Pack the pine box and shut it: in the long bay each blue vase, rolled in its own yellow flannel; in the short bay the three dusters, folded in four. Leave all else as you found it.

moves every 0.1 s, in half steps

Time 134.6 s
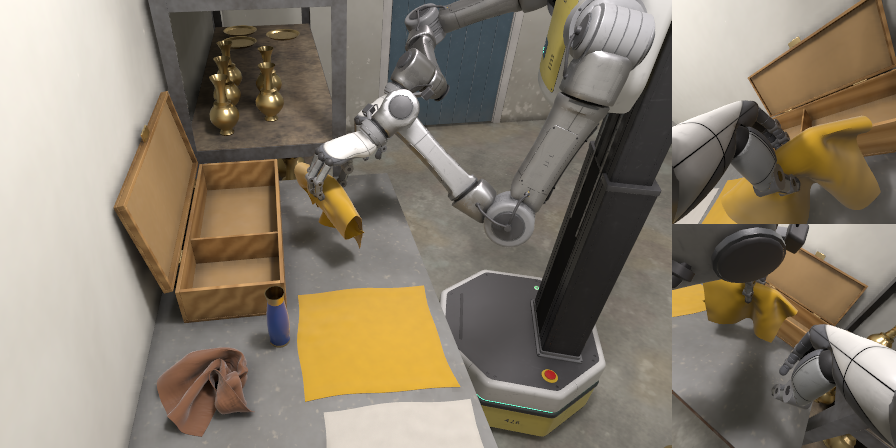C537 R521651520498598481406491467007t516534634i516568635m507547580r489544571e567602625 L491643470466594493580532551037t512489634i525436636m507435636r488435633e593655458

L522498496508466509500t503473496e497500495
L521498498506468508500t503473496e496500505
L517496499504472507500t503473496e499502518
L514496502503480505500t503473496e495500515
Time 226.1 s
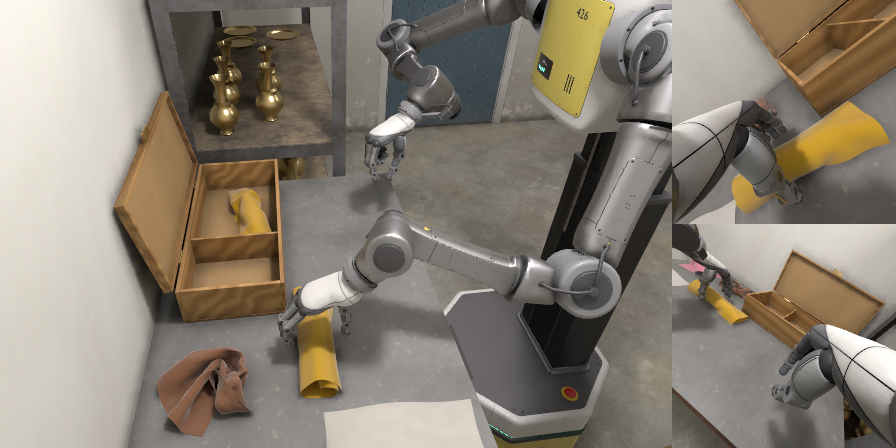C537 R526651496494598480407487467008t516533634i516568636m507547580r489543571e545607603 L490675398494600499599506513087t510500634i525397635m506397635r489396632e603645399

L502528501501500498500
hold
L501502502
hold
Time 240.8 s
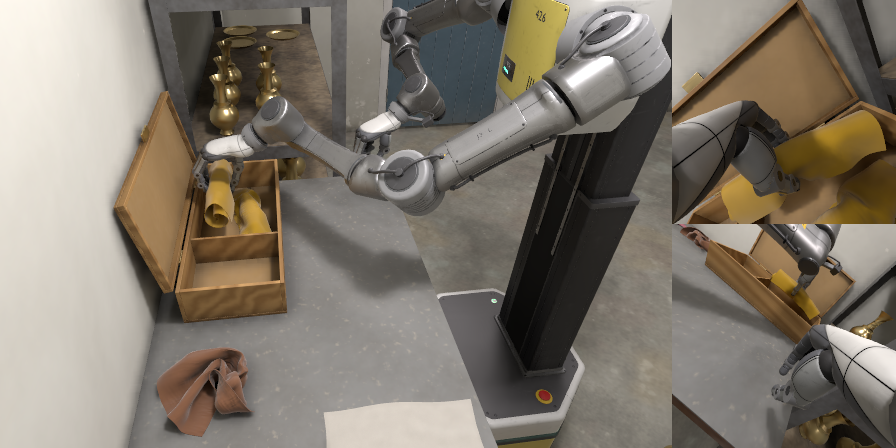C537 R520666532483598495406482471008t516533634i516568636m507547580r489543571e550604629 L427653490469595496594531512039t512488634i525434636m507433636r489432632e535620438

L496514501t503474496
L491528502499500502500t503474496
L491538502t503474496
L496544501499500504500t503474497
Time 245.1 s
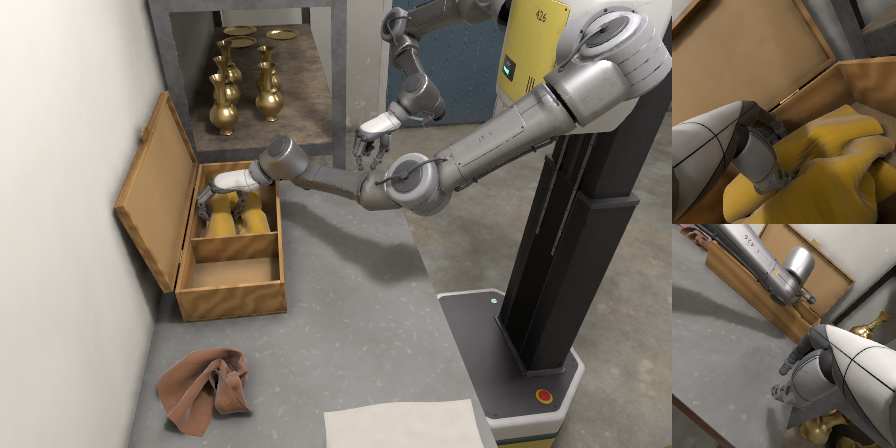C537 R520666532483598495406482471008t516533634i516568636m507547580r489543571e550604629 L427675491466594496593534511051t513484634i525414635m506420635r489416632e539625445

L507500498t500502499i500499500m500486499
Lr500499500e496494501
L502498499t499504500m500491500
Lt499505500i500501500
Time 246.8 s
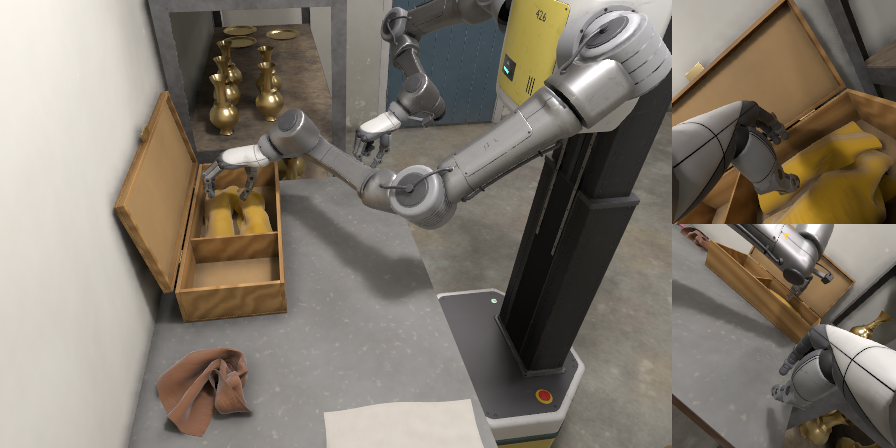C537 R520666532483598495406483471008t516533634i516568636m507547580r489543571e550604629 L435657490467594496593534512057t513485634i525413635m506412635r489412631e540626436

L532436476501500496500
L533438474
L530442469499500498500
L528452471499498498500
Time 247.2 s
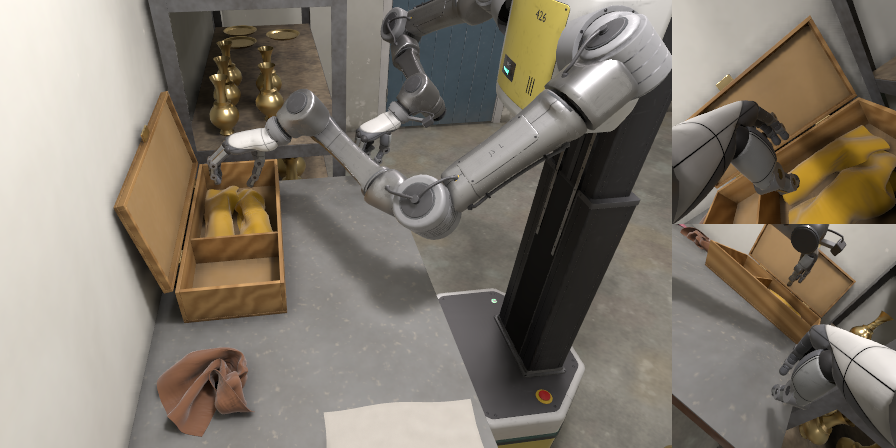C537 R520666532483598495406482471008t516533634i516568636m507547580r489543571e550604629 L441644485468595496594532512056t513485634i525413635m506413635r489412631e541626428

L522466477
L513480485
L507490492
hold
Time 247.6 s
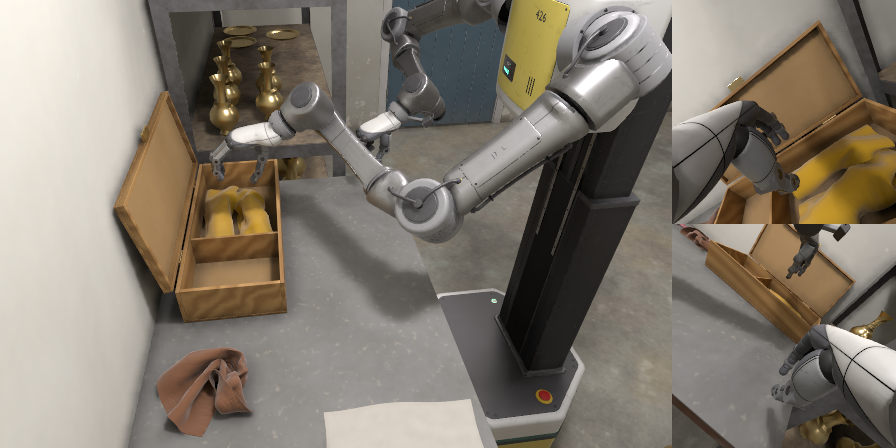C537 R520666532483598495406482471008t516533634i516568636m507547580r489543571e550604629 L443641482469595496594532513056t513485634i525413635m506413635r489412631e542626425

hold
B499500500
B490500500
B475500500
B461500500
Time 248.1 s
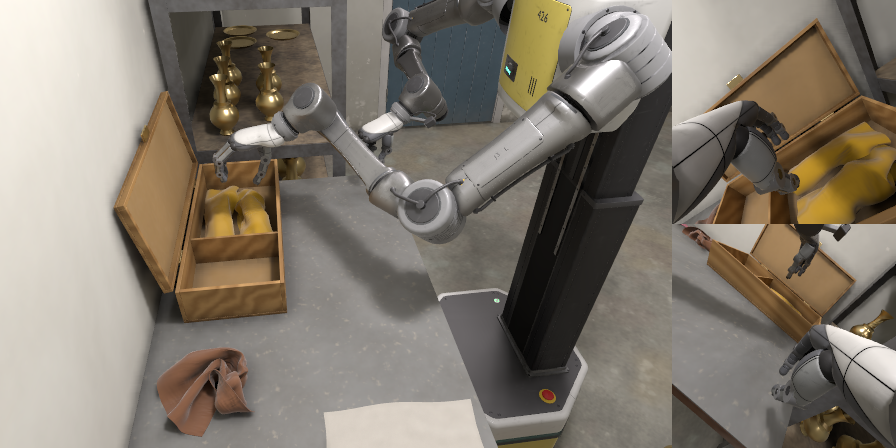C537 R521667533484599495406483471008t516533634i516568636m507547580r489543571e555604630 L445642483469595496594531513056t513485634i525413635m506413635r489412631e546626426

B457500500
B461500500
B475500500
hold
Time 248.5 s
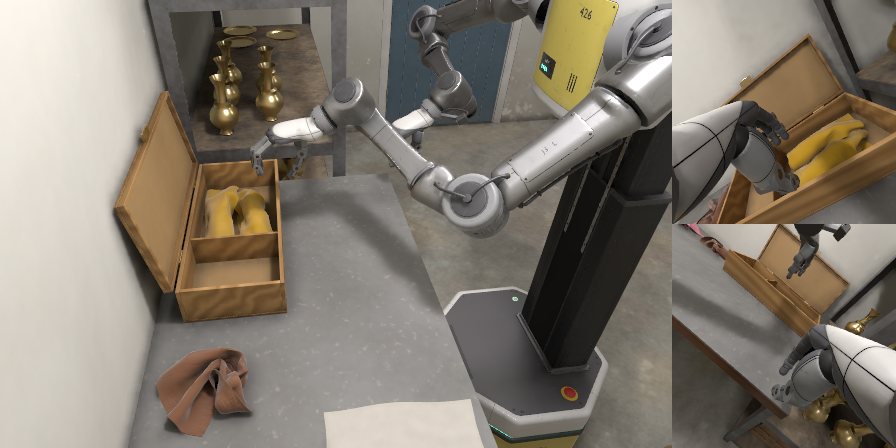C537 R542665535483598494406482471008t516533634i516568636m507547580r489543571e570604631 L466640485468595496594532513056t513485634i525413635m506413635r489412631e562626428

hold
hold
hold
hold
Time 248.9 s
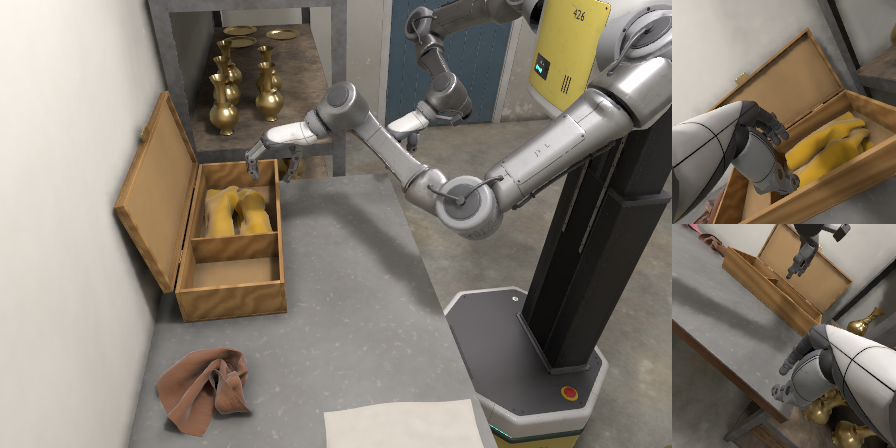C537 R539666535484599495406483471008t516533634i516568636m507547580r489543571e570604631 L462642485469595496594531513056t513485634i525413635m506413635r489412631e561626428

hold
hold
hold
hold
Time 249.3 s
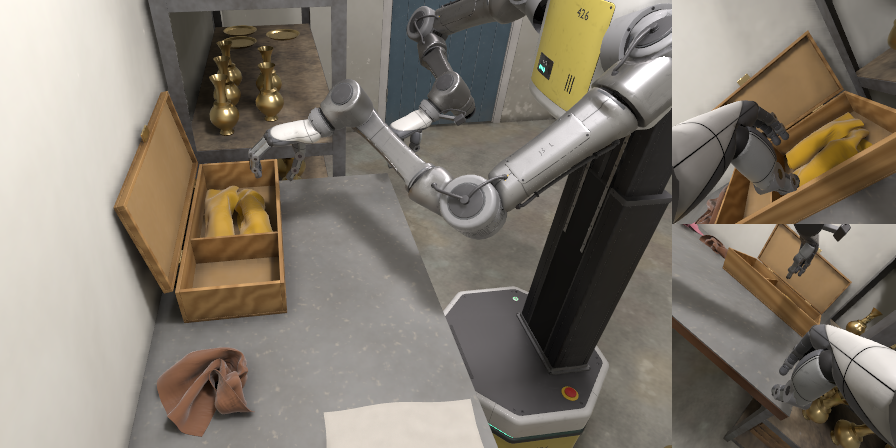C537 R540666535483598495406482471008t516533634i516568636m507547580r489543571e570604632 L464641485469595496594532513056t513485634i525413635m506413635r489412631e562626428

hold
Lt500498500i500497500
Lt502485501i501483499m500489502r500496501
Lt508455496i503460491m500462500r499482500
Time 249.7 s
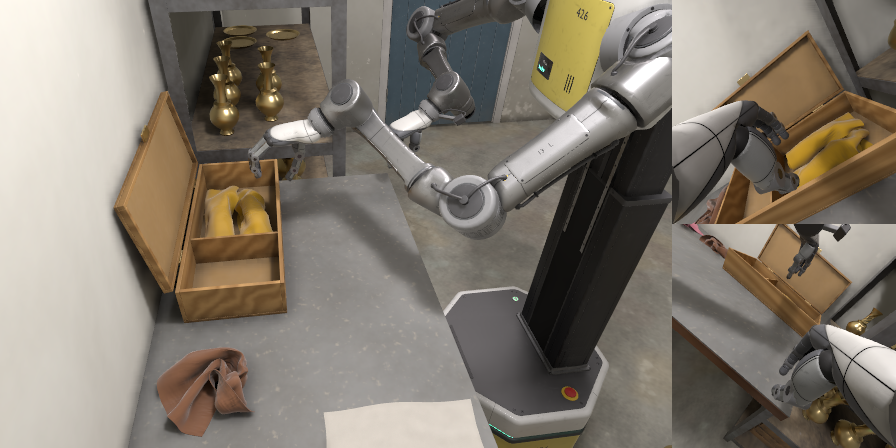C537 R540666535483598495406482471008t516533634i516568636m507547580r489543571e570604631 L464641485469595496594532513056t513482635i525409635m506411635r489412631e562626428

Lt513431482i503444477m499439489r496458494
Lt516425464i503451472m499438476r494443480
Lt511449469m499459476r494452476
Lt506475480i501488489m499482485r496474481
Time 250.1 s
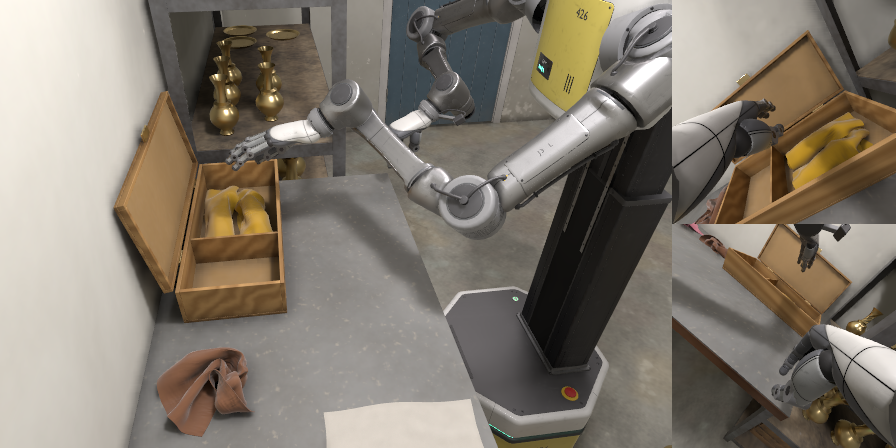C537 R540666535483598495406483471008t516533634i516568636m507547580r489543571e570604631 L463641485469595496594532513042t529403608i529349609m505341617r483354616e562626428

Lt502494494i500496496m499493493r498490489
Lt501498497
L504498495
L510500486r500499499
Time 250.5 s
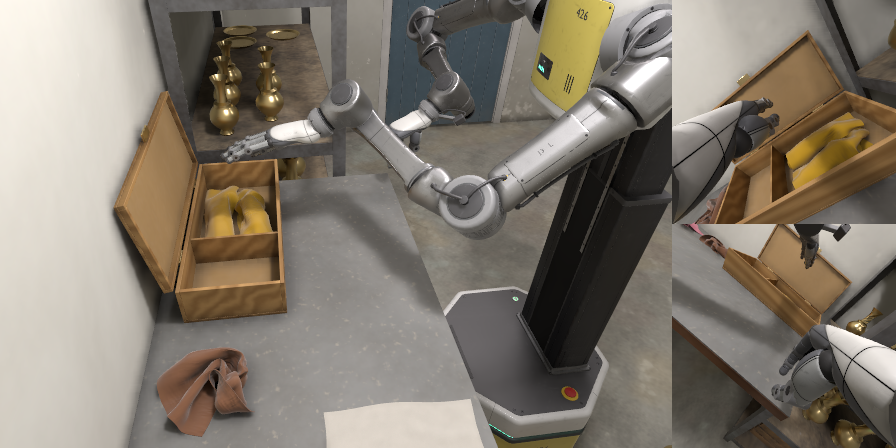C537 R540666535483598495406482471008t516533634i516568636m507547580r489543571e570604631 L464641485469595496594532513040t530396601i529345605m504334610r481344605e562626428

L518502474501500498500
L528504456501500496500
L539506441501500496500
L546508430501500496500
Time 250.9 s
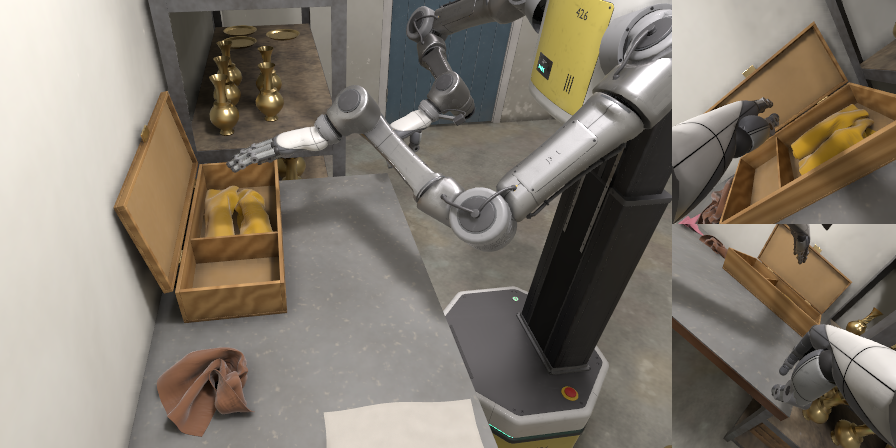C537 R540666535483598494406483471008t516533634i516568636m507547580r489543571e570604631 L469642476470595496595530513040t530396601i529345605m504334610r481344605e567629420

L550512423500500494500e541514433
L551514421500500494500e542510431
L550512423500500494500e547510435
L550514423500500494500e550508438
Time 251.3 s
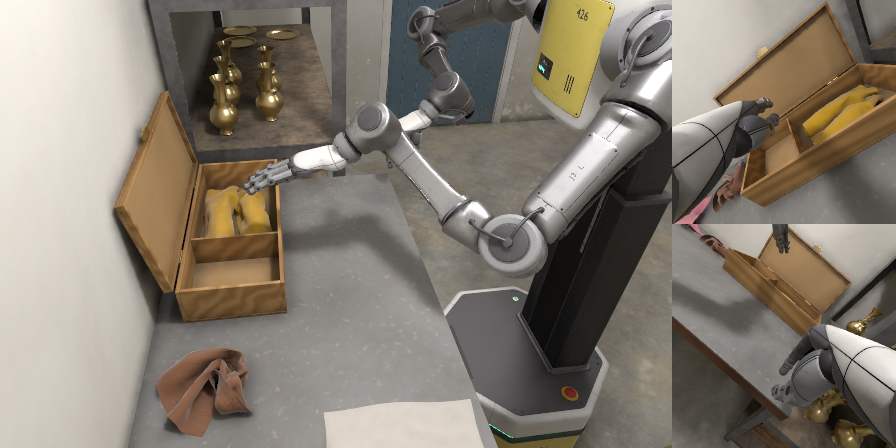C537 R540666535483598495406483471008t516533634i516568636m507547580r489543571e570604632 L480645460474597497596526513040t530396601i529345605m504334610r481344605e577633406

L550514423500500494500e552506438
L552514424502500494500e554504439
L552514426502500494500e555500442
L552516426500500494500e557496442
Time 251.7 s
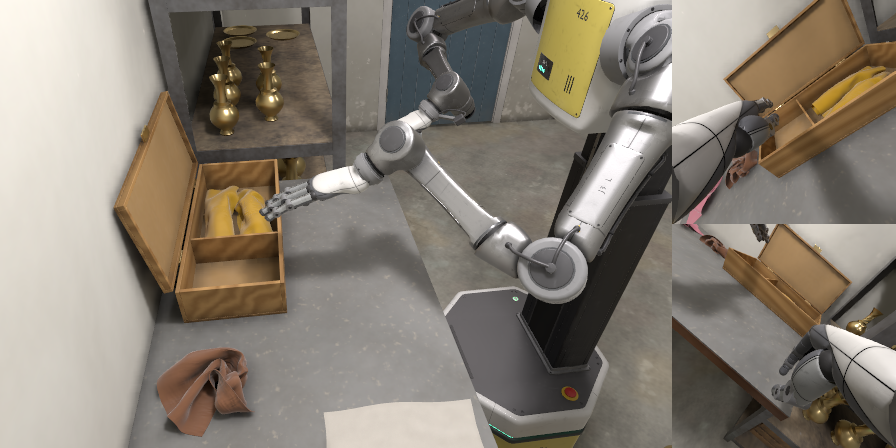C537 R540666535483598495406483471008t516533634i516568636m507547580r489543571e570604632 L491649444478597498597522513040t530396601i529345605m504334610r481344605e589634393

L552516426500500494500
L552516426500500494500
L554516426500500494500
L554518426502500494500
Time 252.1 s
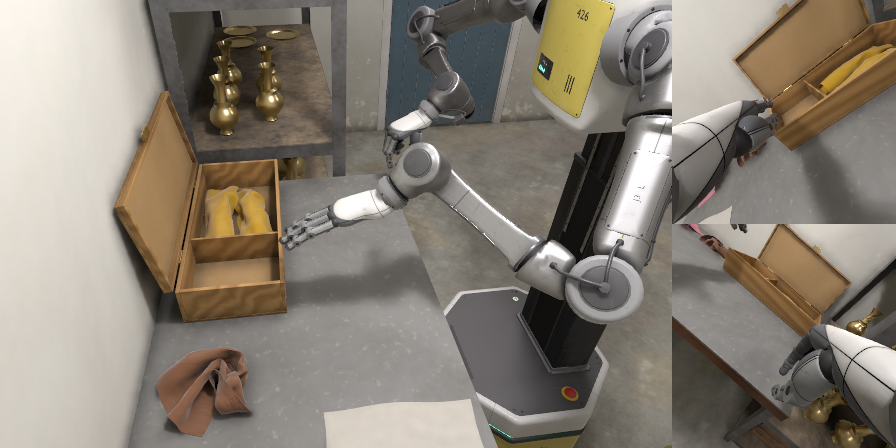C537 R540666535483598495406483471008t516533634i516568636m507547580r489543571e570604632 L502652428482598498598518512040t530396601i529345605m504334610r481344605e604632381

L553518428502500494500
L554518426500500494500e566470449
L556516425500500492500
L557516423500500492500
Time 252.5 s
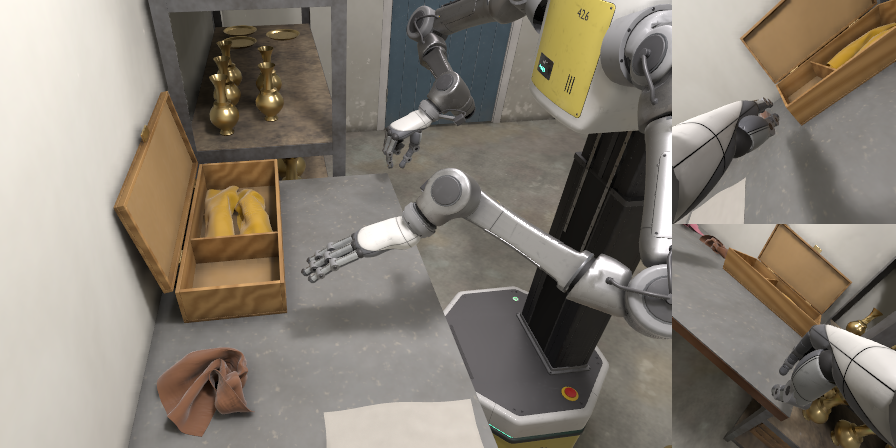C537 R540666535483598495406482471008t516533634i516568636m507547580r489543571e570604632 L514656413487599499598514512040t530396601i529345605m504334610r481344605e619626370

L559518424500500492500
L561518422500498492500
L561518424500498494500
L560518426500500494500
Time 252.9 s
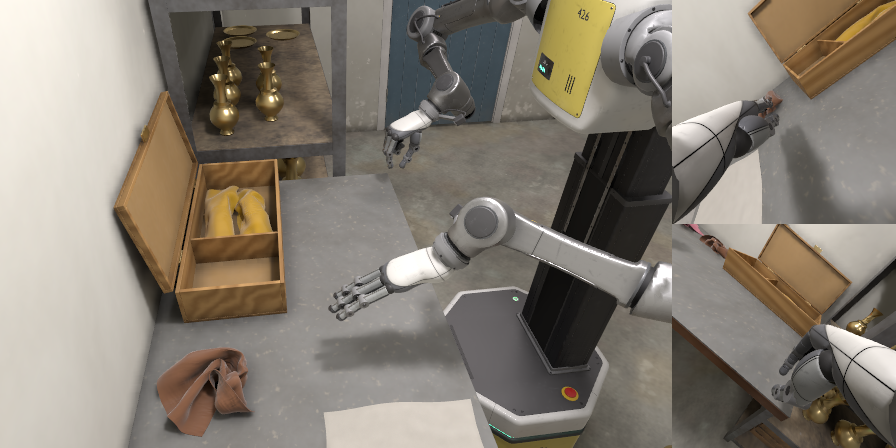C537 R540666535483598495406483471008t516533634i516568636m507547580r489543571e570604632 L527661396492600499599508513040t530396601i529345605m504334610r481344605e636618361

L557522428500500492500
L557524429500500492500e556446473
L554526433500500494500e551448478
L550528438500500494500e544458486
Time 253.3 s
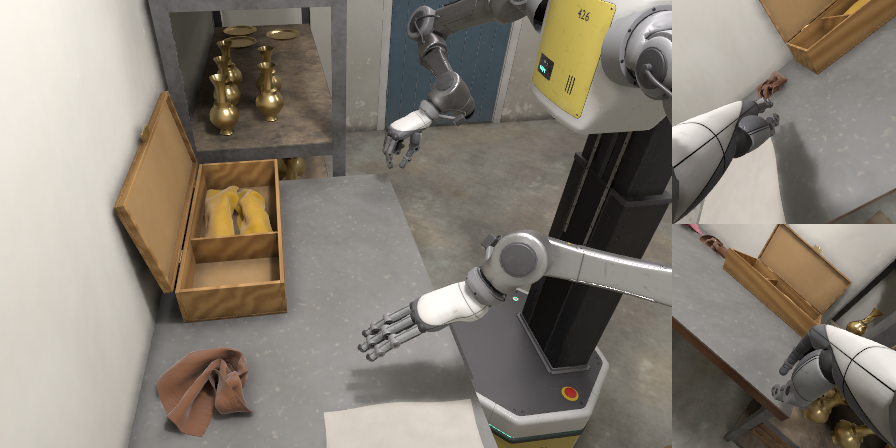C537 R540666534483598495406483471008t516533634i516568636m507547580r489543571e570604632 L537665383497600500599503512040t530396601i529345605m504334610r481344605e649606356

L547532443500498492500e534468491
L543538448500498492500
L536546459500500494500
L528554469500500494500
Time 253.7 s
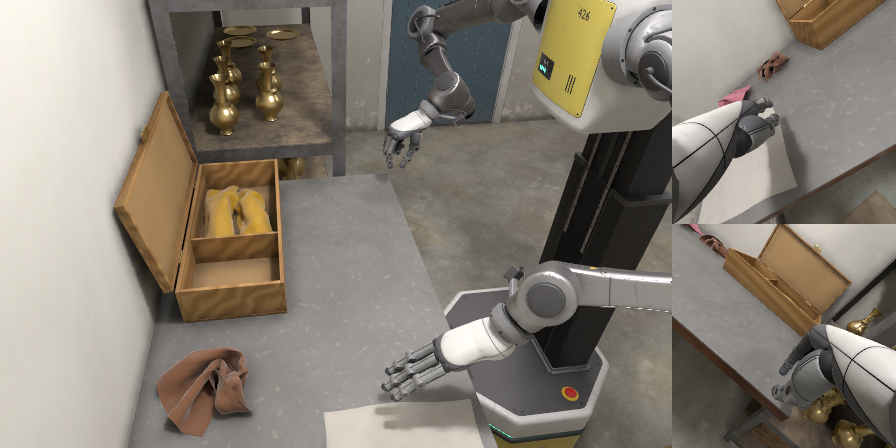C537 R540666534483598495406483471008t516533634i516568636m507547580r489543571e570604632 L548675370502600500599498512040t530396601i529345605m504334610r481344605e656601355

L519552479
L512538487501500498500
L508520494501500498500
L505506497
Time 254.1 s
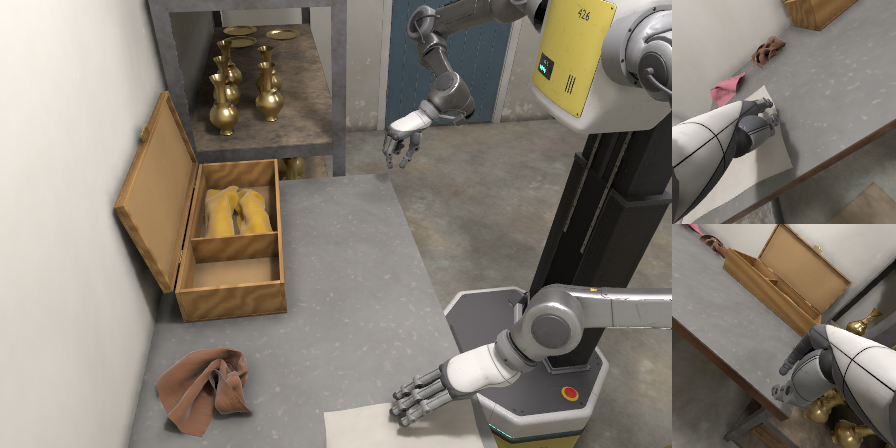C537 R540666534483598495406483471008t516533634i516568636m507547580r489543571e570604631 L551683366505600501599495513040t530396601i529345605m504334610r481344605e656604356

L502500501
hold
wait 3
L501498504
hold
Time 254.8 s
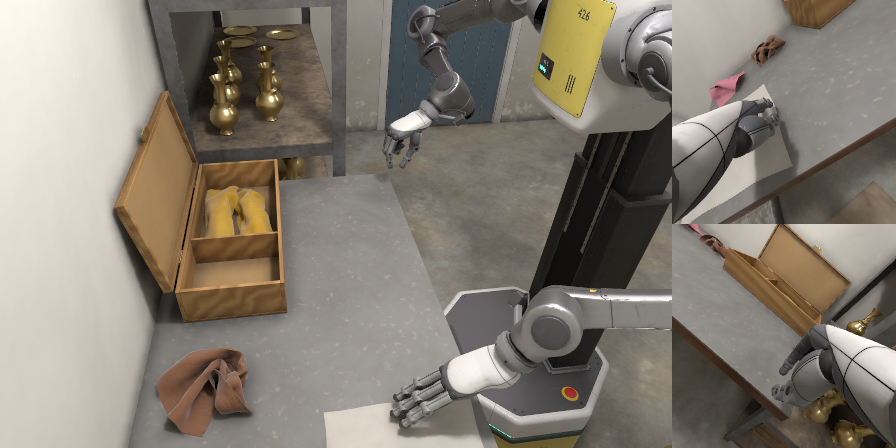C537 R540666534483598495406483471008t516533634i516568636m507547580r489543571e570604631 L551684366505600501599495513040t530396601i529345605m504334610r481344605e656604356

hold
hold
L501500502
L501504502
L501506502
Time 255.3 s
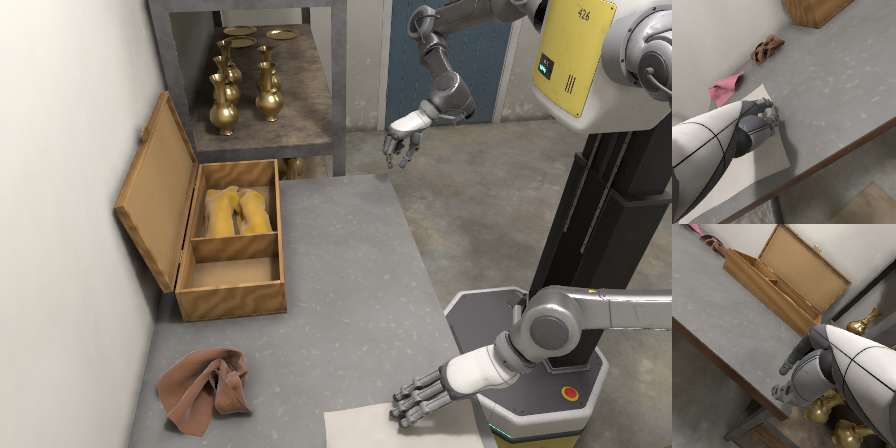C537 R540666534483598495406483471008t516533634i516568636m507547580r489543571e570604631 L551685366505600501599495513040t530396601i529345605m504334610r481344605e656605356

L501508502
L502506501
L502504501
L501502502
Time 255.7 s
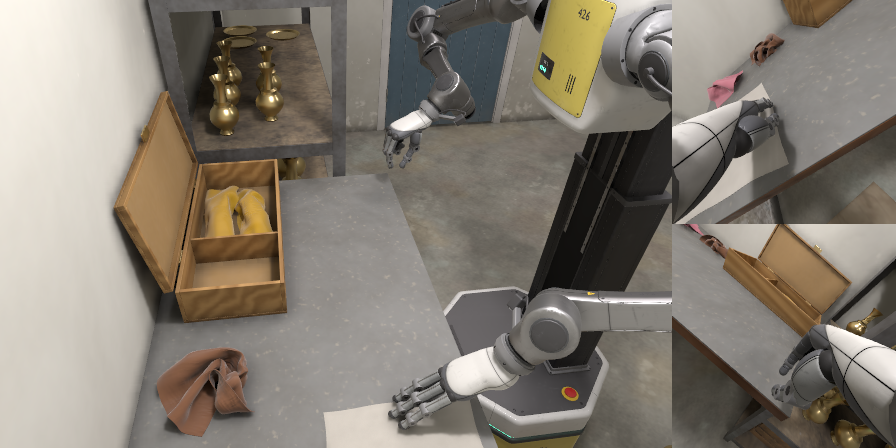C537 R540666535483598495406482471008t516533634i516568636m507547580r489543571e570604631 L551686367504600501599495513040t530396601i529345605m504333608r481344605e656606357

L500502508m500502502
L499500516
L500500529m502503503
L498500541m502503504
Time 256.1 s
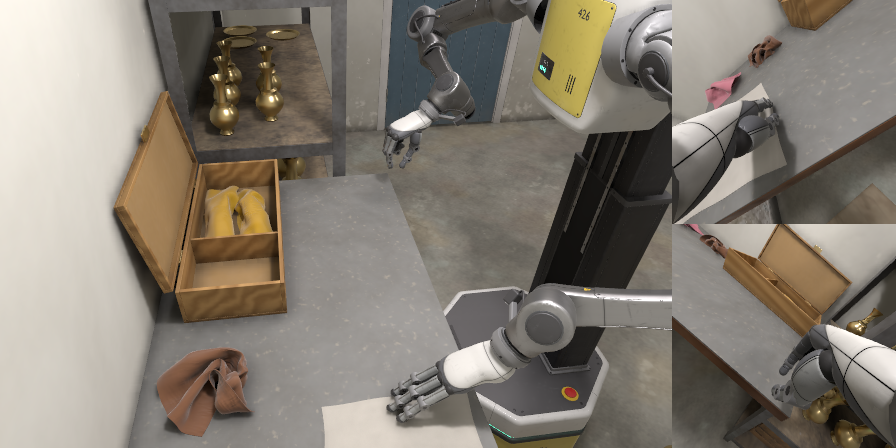C537 R540666534483598495406483471008t516533634i516568636m507547580r489543571e570604631 L550686371504600501599496513041t530396601i529345605m504333608r481344605e656608358

L496500549
L496502553m502504505
L496502555
L496502555
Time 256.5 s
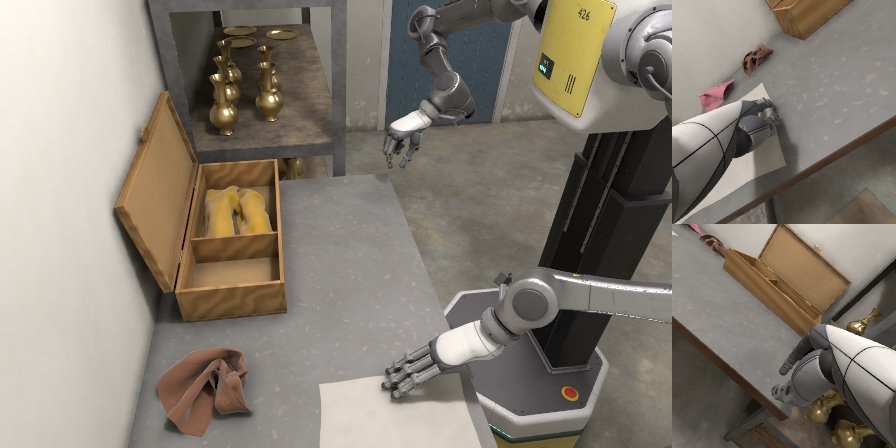C537 R540666535483598495406483471008t516533634i516568636m507547580r489543571e570604631 L549686382504600501599496513040t530396601i529345605m504333609r481344605e656615362

L496502555m502505505
L496502555
L498502556m502505505
L498502554
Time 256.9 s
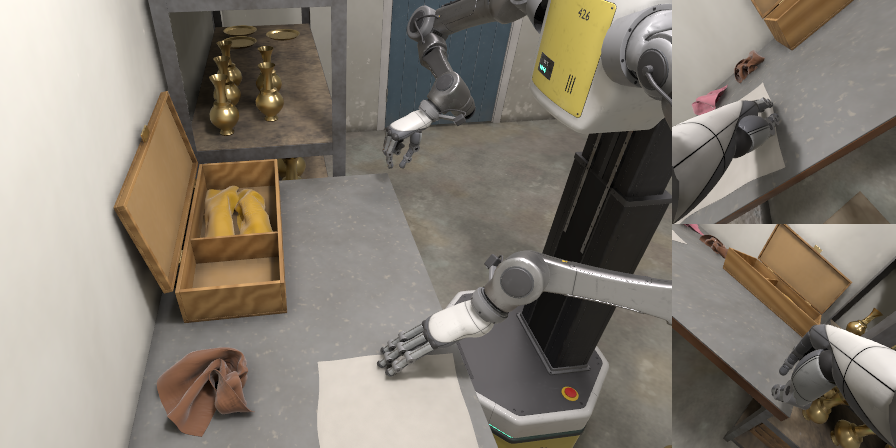C537 R540666535483598495406483471008t516533634i516568636m507547580r489543571e570604631 L547686391503600501599497513040t530396601i529345605m504334609r481344605e654622366

L498502556m502504505
L496502555
L496502555
L496502555m502505506
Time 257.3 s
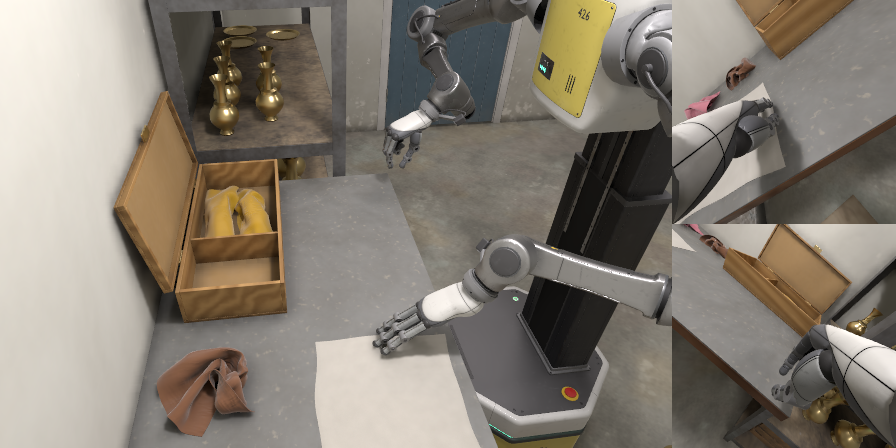C537 R540666535483598495406483471008t516533634i516568636m507547580r489543571e570604631 L546686404503600501599496513040t530396601i529345605m504334609r481344605e651628371

L496502555
L496502553
L496504553
L496504555
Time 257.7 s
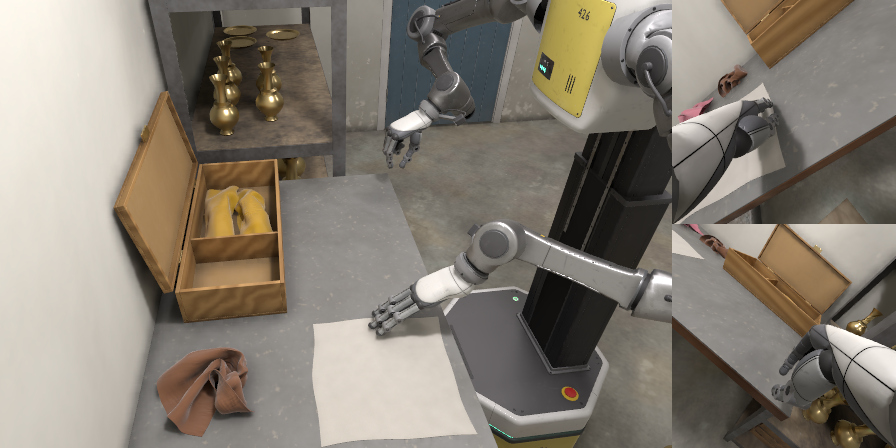C537 R540666535483598495406482471008t516533634i516568636m507547580r489543571e570604631 L544686415503600500599497513040t530396601i529345605m504334610r481344605e647635377

L496502555
L498502554
L498502554m502505505
L496504553
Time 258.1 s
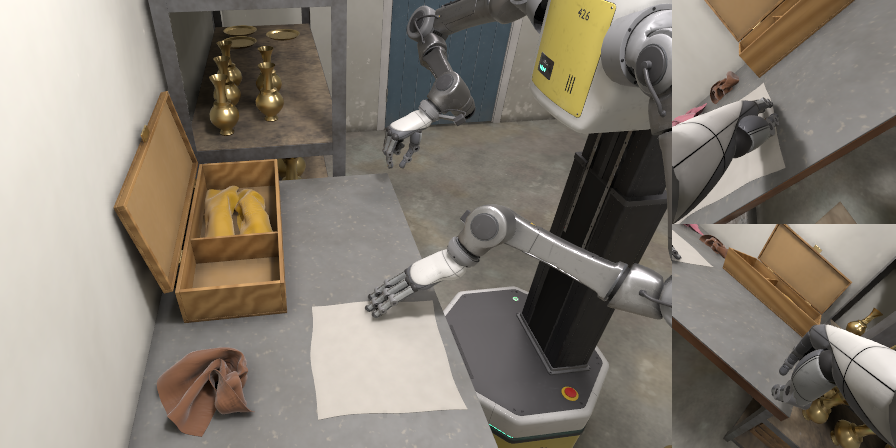C537 R540666535483598495406482471008t516533634i516568636m507547580r489543571e570604631 L543686426503600501599497513040t530396601i529345605m505335611r481344605e643641383

L496504555
L496502553
L496502553
L497504551
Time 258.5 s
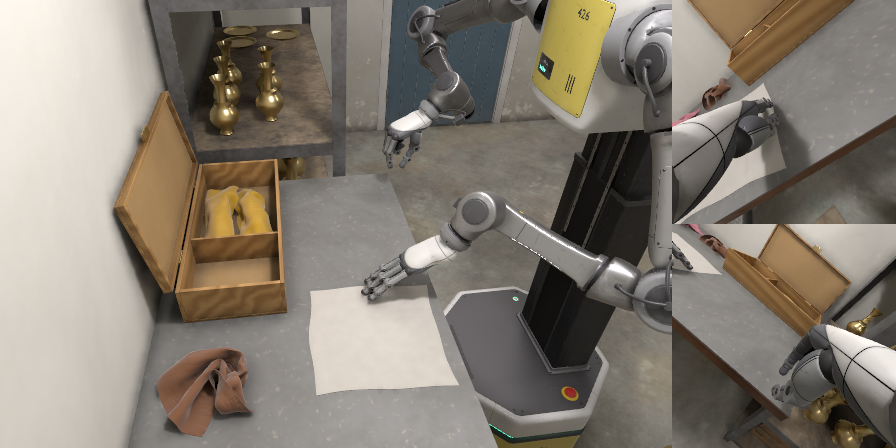C537 R540666535483598495406483471008t516533634i516568636m507547580r489543571e570604631 L542686437503600501599497513040t530396601i529345605m505335610r481344605e638646391

L498504548
L499502537
L501502525
L500504513
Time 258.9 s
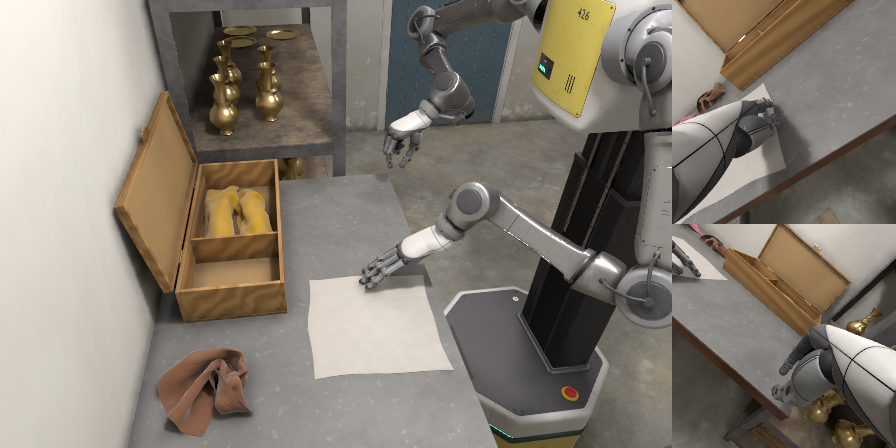C537 R540666535483598495406482471008t516533634i516568636m507547580r489543571e570604631 L541686444503600501599497513040t530396601i529345605m505335610r481344605e635650396

L503504505
Lm502504504
hold
hold
R501498490499500502500t500497500i500503500 L502496499501502498500
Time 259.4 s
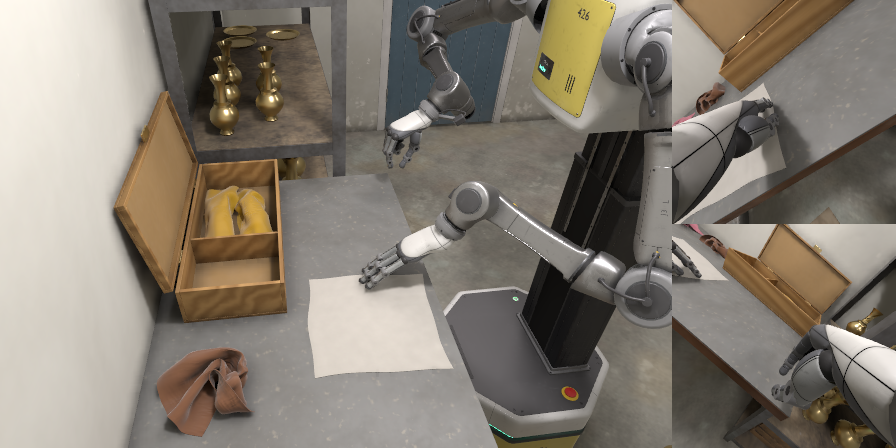C537 R540666535483598495406482471008t516533634i516568636m507547580r489543571e570604631 L541686445503600501599497513040t530396601i529345605m505335610r481344605e635650397

R501496475t499493500i500506500 L503486497500502500500
R501492454498498506500t499490500i500510500 L504470493498500506500
R501490434498496508500t498489500i500511500e468544446 L504456487499500510500m499498499
R502488417497496510500t498489500i499512500e461552428 L506454479498502514500m498496496
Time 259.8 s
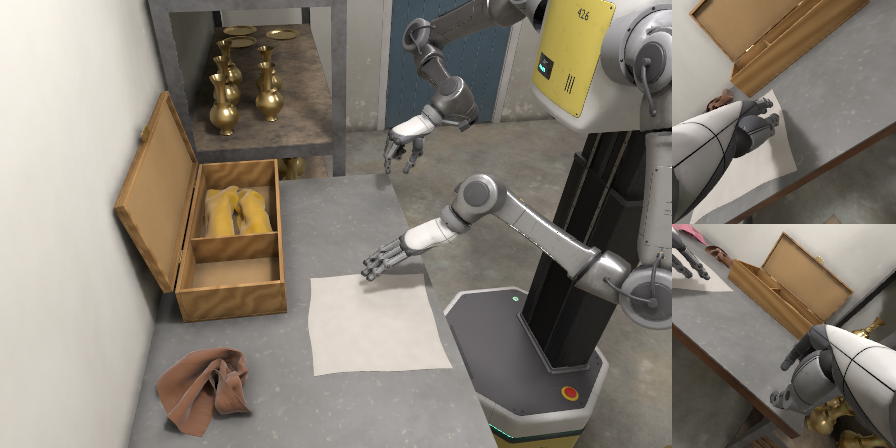C537 R539665526480598493407479470022t514524634i517577636m507547580r489543571e566611624 L541680443499600500599501513038t530396601i529345605m507338614r481344605e636649395

R503488407497494511500t498489500i499511500e463558416 L508460473499504516500
R504490403497494511500t498489500i500511500e467558409 L510464467499504516500
R506492404497496511500t498491500i500509500e470554405 L513468464499504516500
R508492404497496511500e475546405 L513470458499504518500
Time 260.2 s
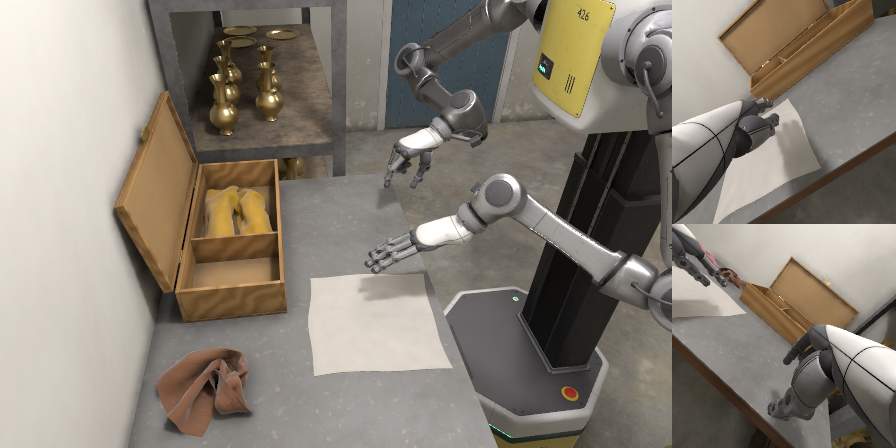C537 R540663505473596490410471467042t512511634i516591636m507547580r489543571e559623605 L542672437487599499599513510040t530396601i529345605m505335610r481344605e644645389

R508494404495494511500e480540406 L516474453499504516500
R510498405495494511500e485536406 L518476447499504516500
R512498405495496511500e489532407 L519478443499504518500
R512498405494496513500e495528407 L521480437499504518500
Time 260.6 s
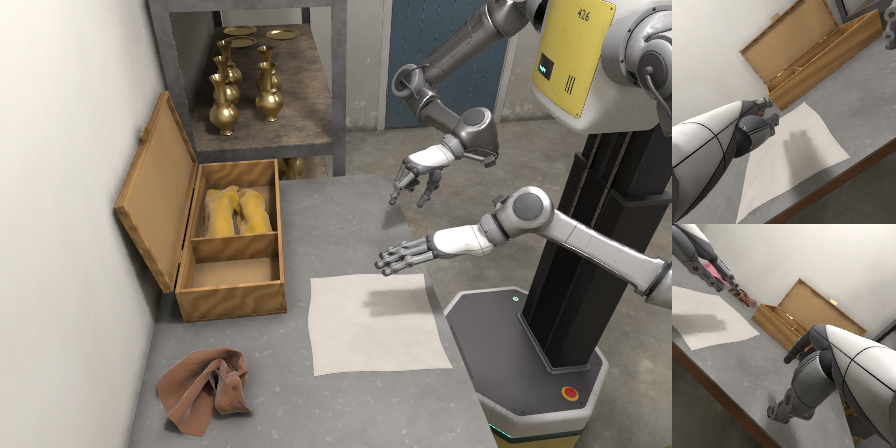C537 R541662484465593486414463465046t512508634i516593636m507547580r489543571e555631584 L545667425474597499596526506040t530396601i529345605m505335610r481344605e656637381

R514500406494494513500e498524410 L523482432499504518500
R516502407494494513500e502520411 L525486426499504516500
R517504409495496511500e505516414 L525490424499504516500
R517504417495496511500e507512421 L525492426499502516500
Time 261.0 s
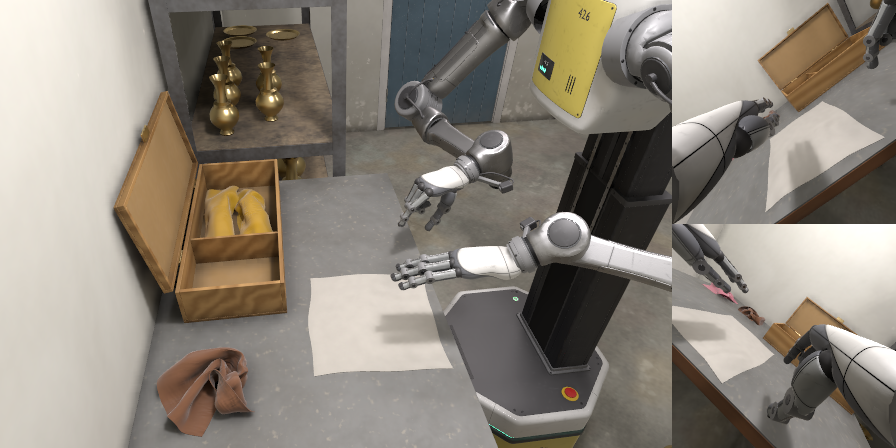C537 R544663463458589482419454464046t512508634i516593636m507547580r489543571e556636564 L549663410462593499593538503040t530396601i529345605m505335610r481344605e672625375

R516504432495496509500e507508435 L522496434500502515500
R513502452496496507500 L516498453499502510500
R509502471 L511498472498500506500
R503500489 L506498487
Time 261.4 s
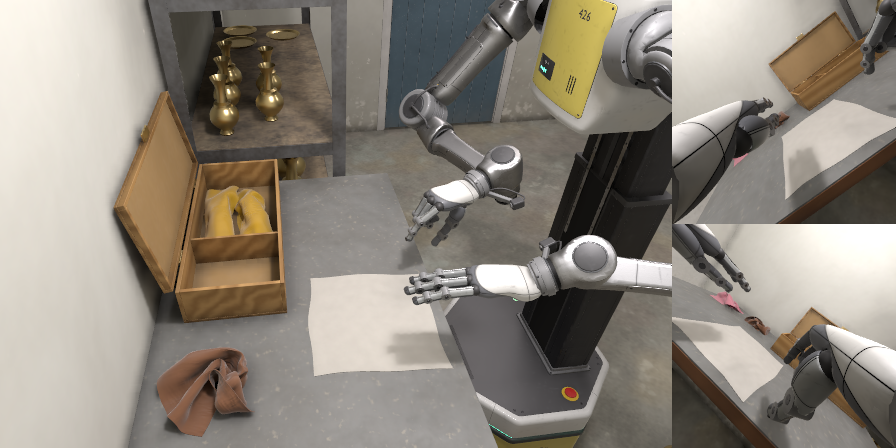C537 R546664451454586479422449463046t512508634i516593636m507547580r489543571e558638554 L553663398455589500589545501040t530396601i529345605m505335610r481344605e682620376

hold
L501500502
hold
L501498502
hold
R501500504
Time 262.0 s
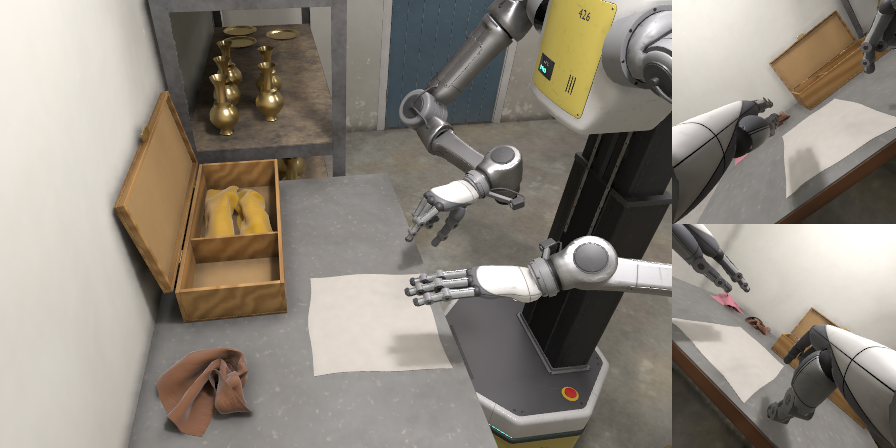C537 R546664451454586478422449463046t512508634i516593636m507547580r489543571e558638553 L553663398455589499589545502040t530396601i529345605m505335610r481344605e682620377

hold
R503498505
hold
R501498502
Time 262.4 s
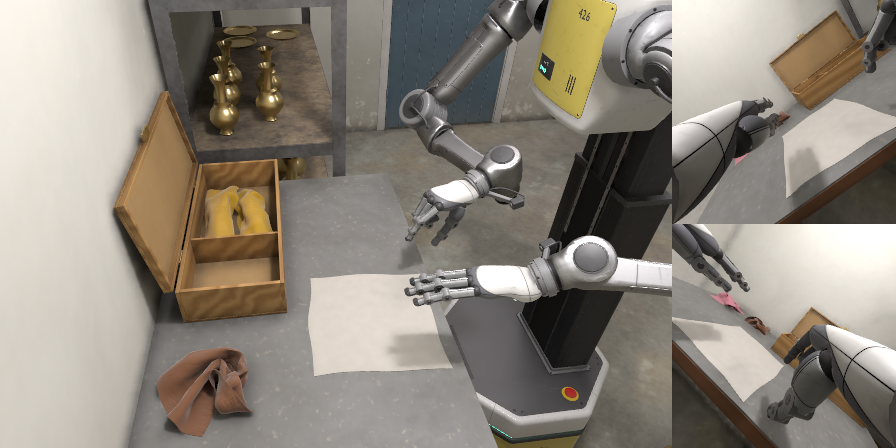C537 R546664451454586478422449463046t512508634i516593636m507547580r489543571e558638554 L553663398455589499589545502040t530396601i529345605m505335610r481344605e682620377

hold
Lt499502503i499502502m500501501
Lt495522520i496510511m499519515r500509509
Lt487558535i491522520m499577523r502552525
Lt482594531i490531523m501610490r506599505
Lt484593514i492531518m503593458r508599463
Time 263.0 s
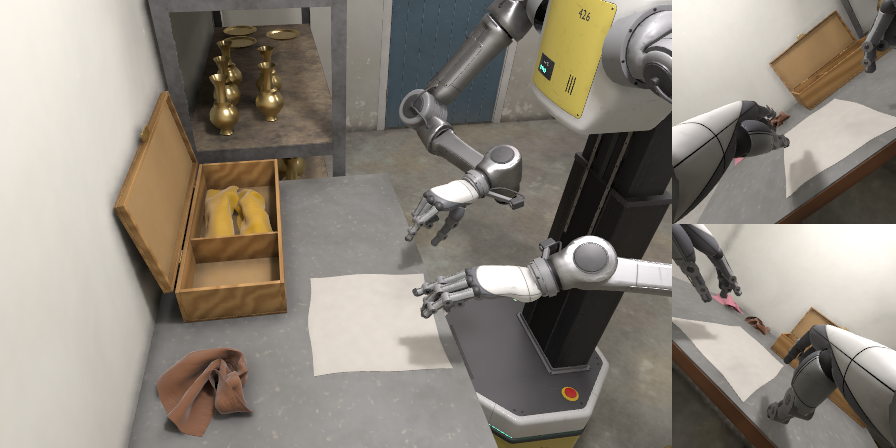C537 R546664452454586478422449463046t512508634i516593636m507547580r489543571e558638554 L553663398455589499589545502043t519446634i520365623m504408633r483396629e682620377

Li496522511m503545452r506560443
Lt495531495
Lm500503492
Lm500500494r500500496
